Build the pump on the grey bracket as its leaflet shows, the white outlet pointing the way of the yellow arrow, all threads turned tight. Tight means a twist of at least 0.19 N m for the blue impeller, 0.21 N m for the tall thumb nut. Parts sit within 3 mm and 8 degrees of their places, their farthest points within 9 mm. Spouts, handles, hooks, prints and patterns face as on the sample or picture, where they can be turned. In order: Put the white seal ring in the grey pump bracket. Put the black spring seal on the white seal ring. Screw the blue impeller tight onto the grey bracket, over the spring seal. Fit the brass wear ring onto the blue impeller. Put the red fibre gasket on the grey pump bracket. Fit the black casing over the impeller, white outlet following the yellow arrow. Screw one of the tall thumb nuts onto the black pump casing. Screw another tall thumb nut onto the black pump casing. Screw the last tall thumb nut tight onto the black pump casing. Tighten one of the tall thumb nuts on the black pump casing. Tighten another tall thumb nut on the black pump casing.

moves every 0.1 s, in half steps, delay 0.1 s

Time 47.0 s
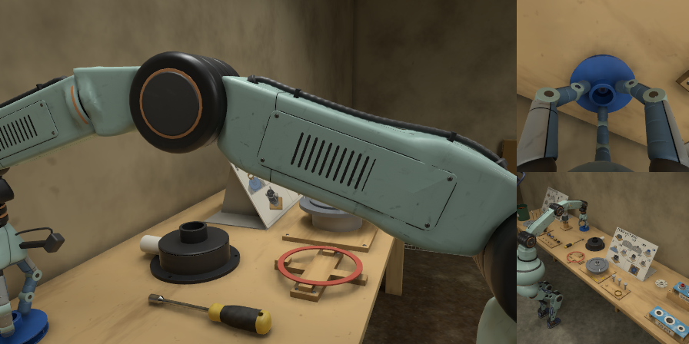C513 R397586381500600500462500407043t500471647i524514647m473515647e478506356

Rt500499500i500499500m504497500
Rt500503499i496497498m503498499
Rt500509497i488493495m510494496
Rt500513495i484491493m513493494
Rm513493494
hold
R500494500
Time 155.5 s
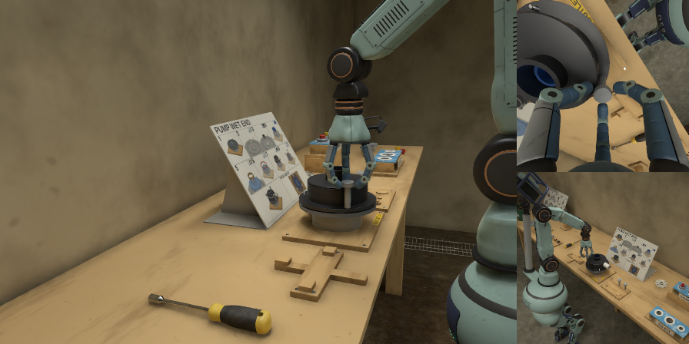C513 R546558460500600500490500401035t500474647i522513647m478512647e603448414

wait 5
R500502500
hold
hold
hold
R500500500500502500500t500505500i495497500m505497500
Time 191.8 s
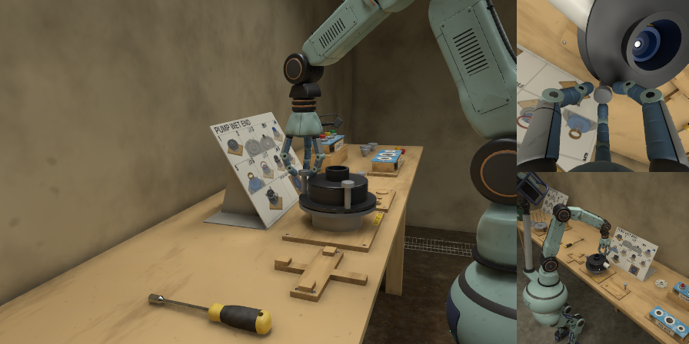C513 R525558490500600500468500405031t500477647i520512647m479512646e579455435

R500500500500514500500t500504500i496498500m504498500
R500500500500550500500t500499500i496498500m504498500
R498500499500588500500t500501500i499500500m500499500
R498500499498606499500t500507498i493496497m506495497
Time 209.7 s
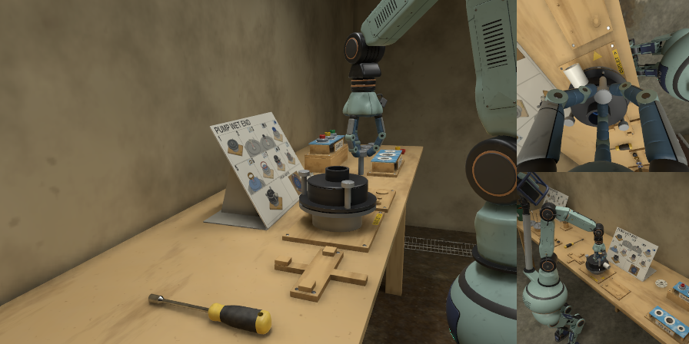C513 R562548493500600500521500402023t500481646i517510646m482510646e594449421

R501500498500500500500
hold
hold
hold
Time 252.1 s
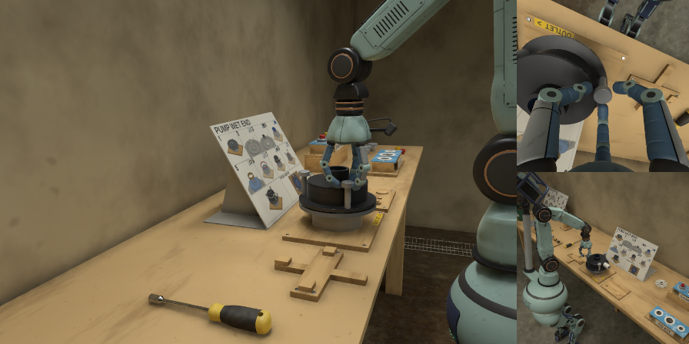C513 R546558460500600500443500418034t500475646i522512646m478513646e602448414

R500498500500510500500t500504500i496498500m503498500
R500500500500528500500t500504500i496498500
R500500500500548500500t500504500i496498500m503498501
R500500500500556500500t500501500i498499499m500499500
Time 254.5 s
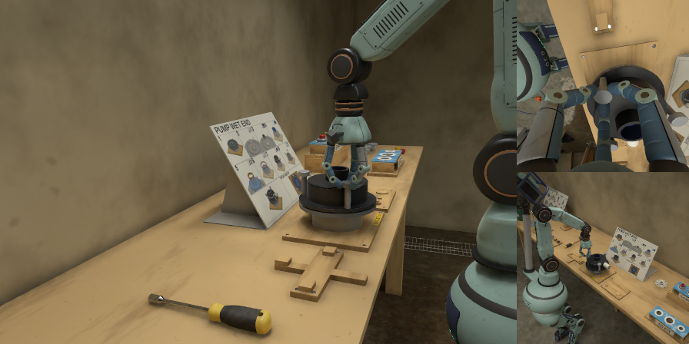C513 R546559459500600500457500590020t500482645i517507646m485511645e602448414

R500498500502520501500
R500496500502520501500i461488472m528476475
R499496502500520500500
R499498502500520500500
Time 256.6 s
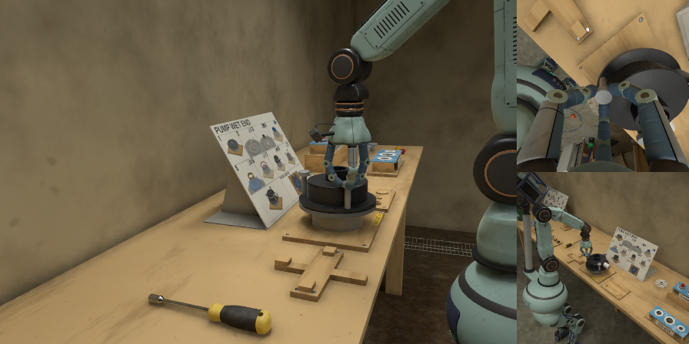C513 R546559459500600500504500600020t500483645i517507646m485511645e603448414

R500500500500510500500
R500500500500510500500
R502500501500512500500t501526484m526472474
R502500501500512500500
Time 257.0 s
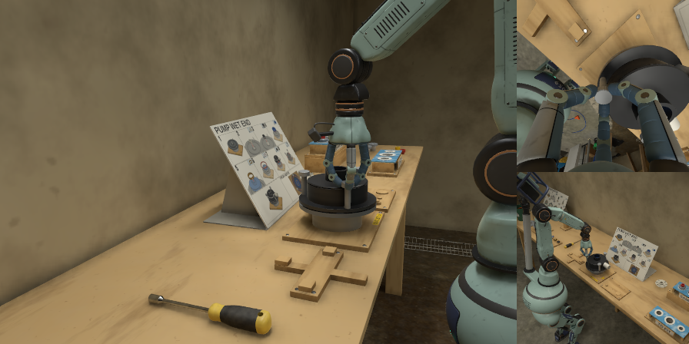C513 R546559459500600500510500599020t500483645i517507646m485511645e603448414

R500500500500512500500t501526484i459492471
R500500500500512500500
Rt501526484m526471474
Rt501526484i459492471
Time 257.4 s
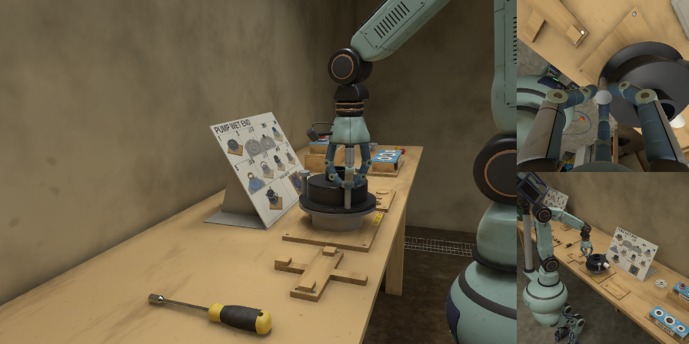C513 R546559459500600500517500599020t500483645i517508646m485511645e603448414

R500500500500500500500t501526484
Rt501526484
Rt501526484i459492471
Rt501526484
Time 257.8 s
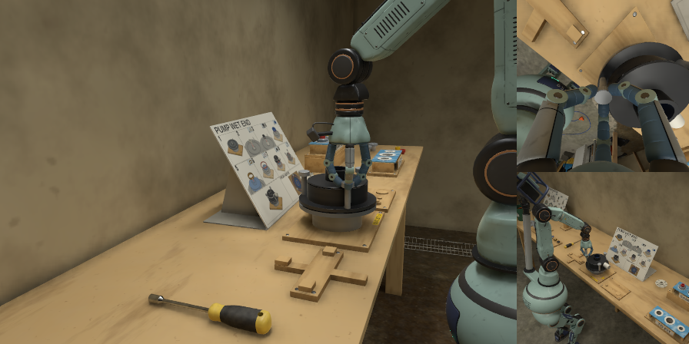C513 R546559459500600500516500599020t500483645i516508646m485511645e603448414

Rt501526484
Rt501523486i461490472m527475475
Rt501511495i482494491m512487492
R500498500t500499500i500500501m500500501
R500490500t500497500i502502500m498501500
R500482500t500496500i503503500m496501500
R499466502500476500500
R495452507500438500500i502502500
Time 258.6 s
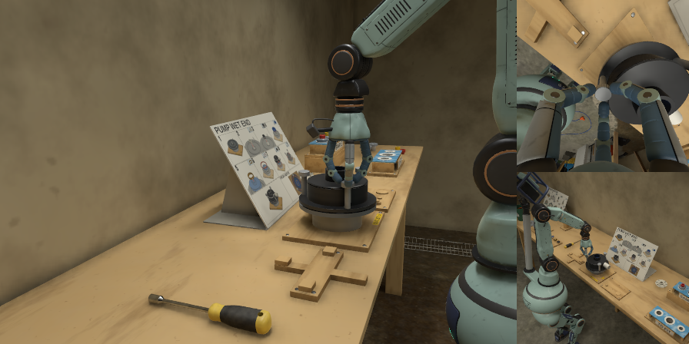C513 R545556459500600500514500599028t500479645i520510646m482512646e604448413

R485458522500416500500t500498500i502502500
R473476541501406498500t500498501i502502500m498500501
R464492552501402498500t500497501i501502500
R460498557500398500500m498500501
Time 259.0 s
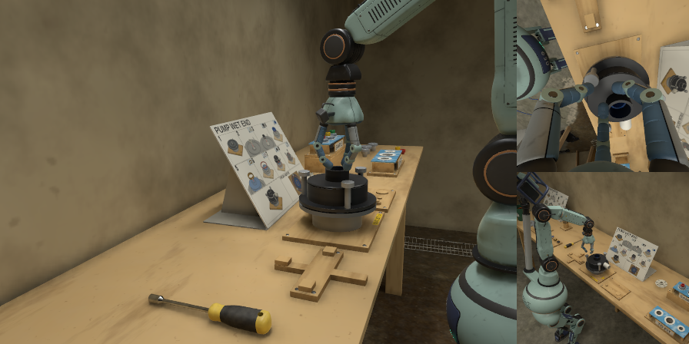C513 R541548466500600500453500588032t500476646i522512646m480513646e603448414

R458500561502394501500
R461502560502396501500
R461500560502396501500
R459500559502396501500
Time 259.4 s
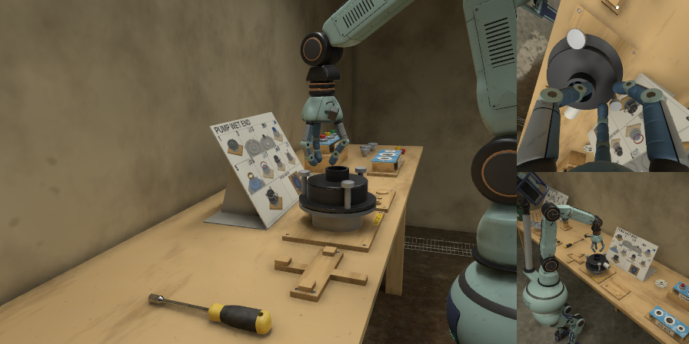C513 R533548479500600500404500529034t500475646i522513646m478512647e592449423

R463508554502400501500
R468518548502404501500
R479528530502416501500
R491536512503430499500
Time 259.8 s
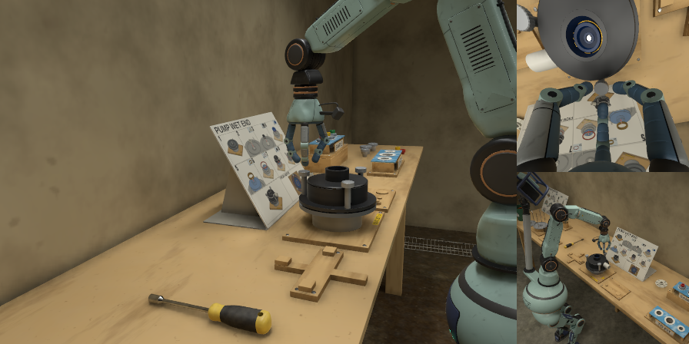C513 R525551490500600500409500459034t500475646i522513646m478512647e582453432

R499536502502444501500
R500530500500458500500
R500518500500474500500
hold
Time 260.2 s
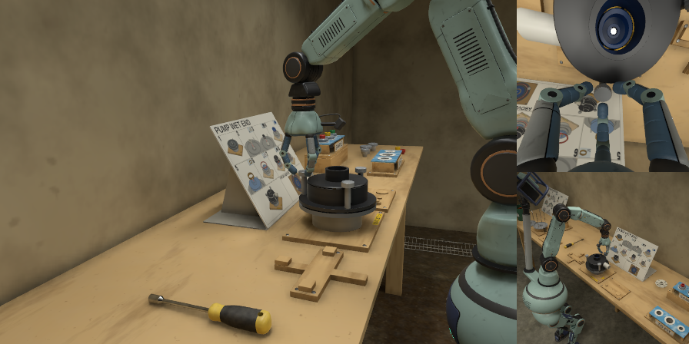C513 R525558490500600500431500427034t500475646i522513646m478512647e579455435

hold
R501500498500502500500t500502500i498499500m502499500
R500500500500506500500t500505500i496498500m504498500
R500500500500508500500
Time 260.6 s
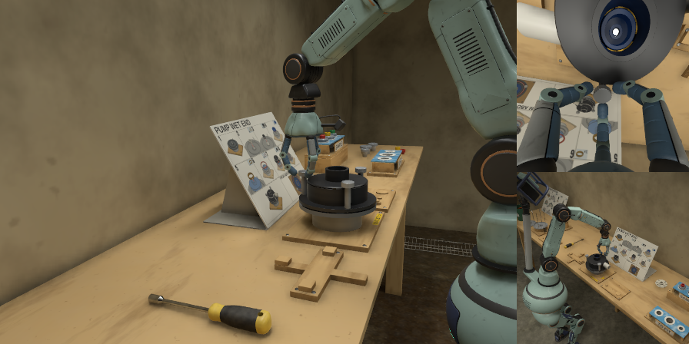C513 R525558490500600500432500427033t500476646i521512646m479512647e579455436

R500500500500510500500t500505500i496498500m504497500
R500500500500528500500t500499500i496498500m504497500
R500500500500550500500t500499500i496497500m501500500
R500500500500560500500t500507498i493496497m507496497
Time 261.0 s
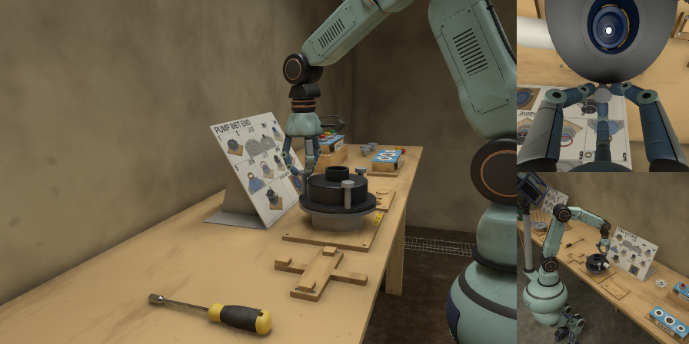C513 R525558490500600500424500435025t500479647i518510647m482510647e579455436

R500500500500560500500t500519492i480489488m521487487
R500500500500560500500t500527485i469483476m531481476
R500500500500560500500t500521489i474487483m526483482
R500498500500560500500
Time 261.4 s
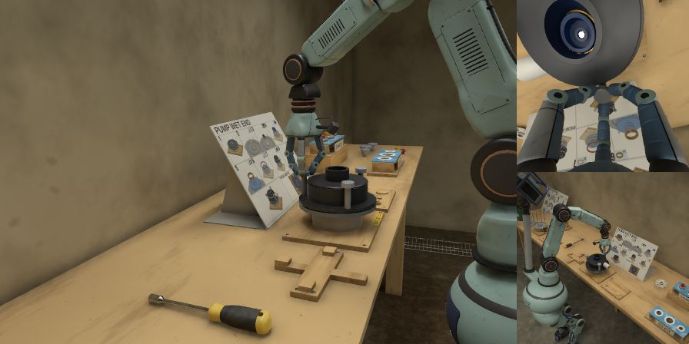C513 R525558490500600500402500480021t500482646i516508646m485511646e579455435

R500498500500560500500m524483483
R500498500500560500500
R500498500499560502500
R500498500499560502500
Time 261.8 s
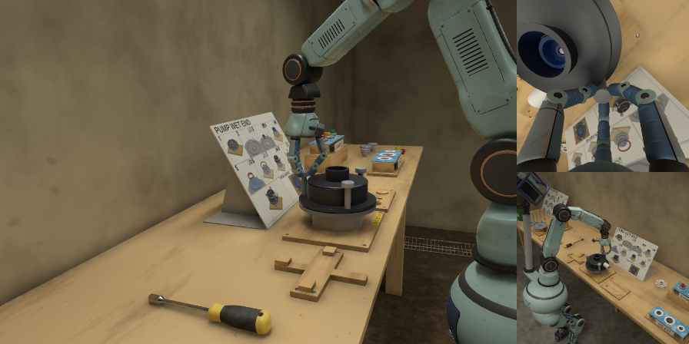C513 R525558490500600500403500525021t500481646i516508646m485511646e579455435

R500498500500560500500
R500498500500560500500
R500498500500560500500
R500498500500560500500
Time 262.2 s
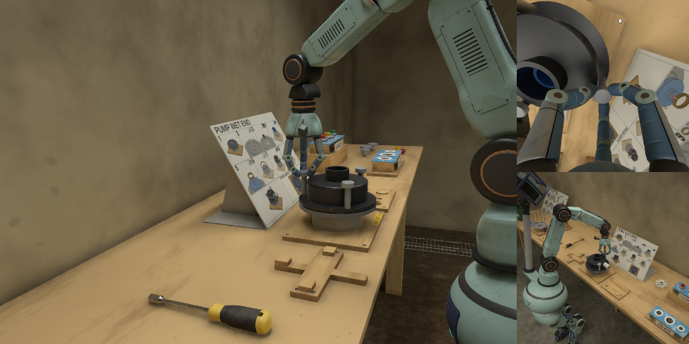C513 R525558490500600500424500565021t500481646i516508646m485511646e579455435

R500498500500560500500
R500498500499560502500t500521488i472488481m526482481
R500498500499562502500t500524486i469486478m528480478
R500498500500562500500t500527484i466485474m531478474
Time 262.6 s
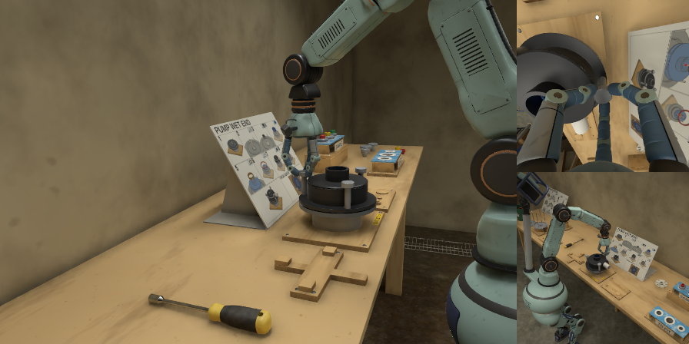C513 R525559490500600500460500591021t500482646i517507646m486512646e579455436

R500498500500558500500t500528482i464484472m531476472
R498498499500544500500t500528483i463485472m530476473
R498498499500530500500i463486472
R498498499500522500500
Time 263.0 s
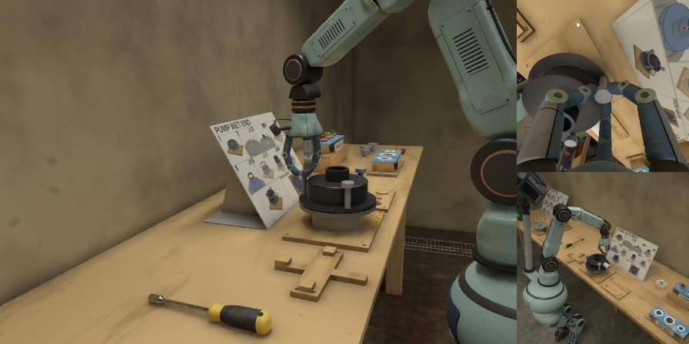C513 R525559490500600500496500600020t500482646i518506646m488513646e579455436

R500496500500520500500i462488472m528473473
R500496500500522500500
R499498502500522500500i462490473m527471473
R500496500500520500500
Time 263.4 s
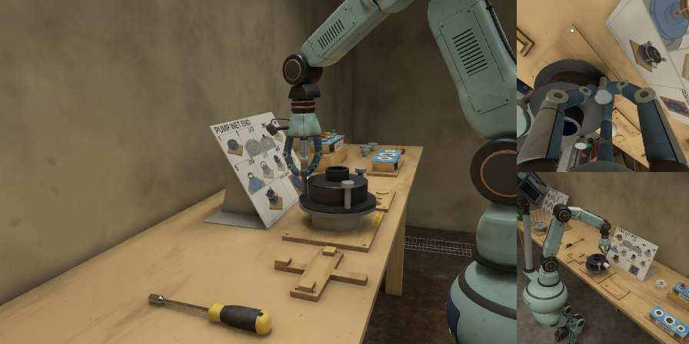C513 R525559490500600500511500599020t500483645i518504645m489515645e579455436

R500496500500520500500t501527483i461492473m526469473
R500498500500522500500
R500496500500522500500
R500496500500522500500t501527483i460493472m526467472
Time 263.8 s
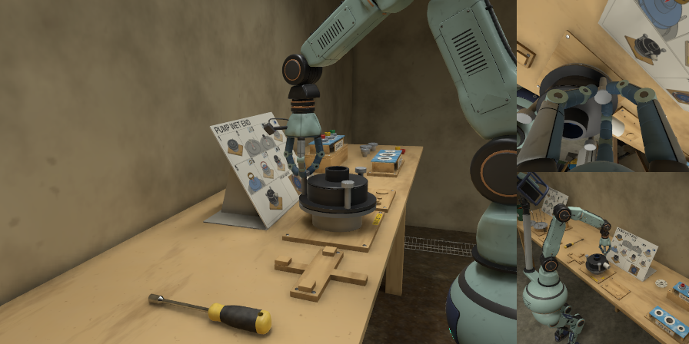C513 R524559490501600500525500597020t500483645i517504645m488515645e579455436

R502496501500522500500
R500500500500492500500t501527483i460495472m525466472
hold
hold
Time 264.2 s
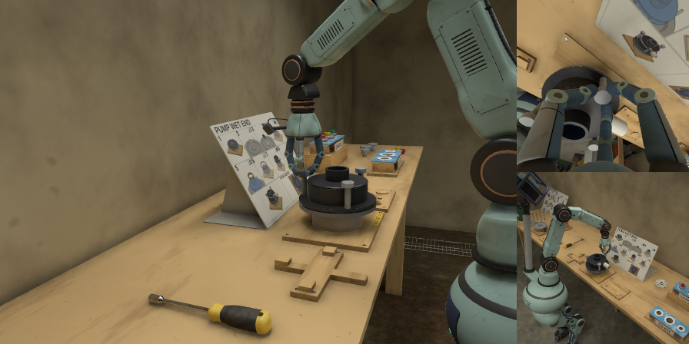C513 R524559490501600500527500596020t500483645i516505645m487514646e578455436

Rt501527483i461495473m526466472
hold
R503500499500508500500
R503500499500520500500
R503500499500528500500t501527483i460496473m525465471
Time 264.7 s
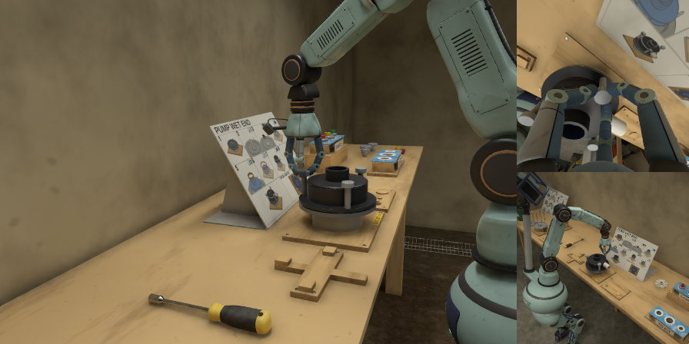C513 R524559490501600500530500595020t500483645i516506645m487514646e578455436

R503500499500530500500t501527483i460497473
R503500499500526500500t501527483m525464471
R503500499500518500500t502527483
R503500499500514500500t502527483i460498473
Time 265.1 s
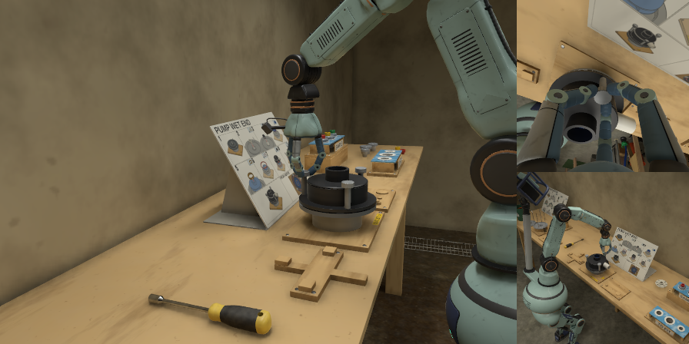C513 R524559490501600500546500589020t500483645i516506645m487514646e578455436

R503500499500514500500t502527483m524463471
R500500500500500500500t502527483
Rt502527483i459499473
Rt502527483i460499474m525463470
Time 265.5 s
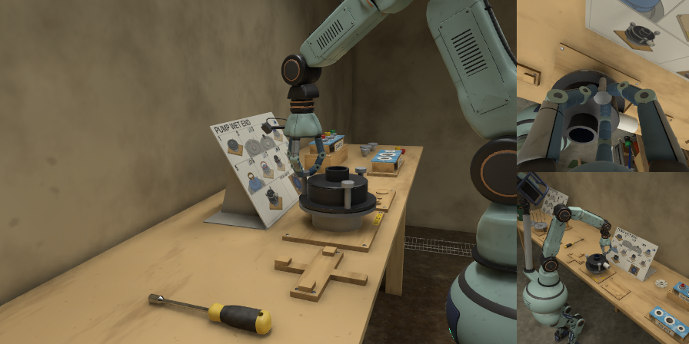C513 R524559490501600500548500588020t500483645i516506645m486514646e578455436

Rt502527483
Rt502527483i460499474m525462470
Rt502526484i461498474m526464470
R503498499t501513493i479496489m517481487
R503496499t500499500i500500501m500500501
R503484499t500498500i502501500m498501500
R501468498t500496500i502503500m496501500
R500440500t500489500i509508499m488504499
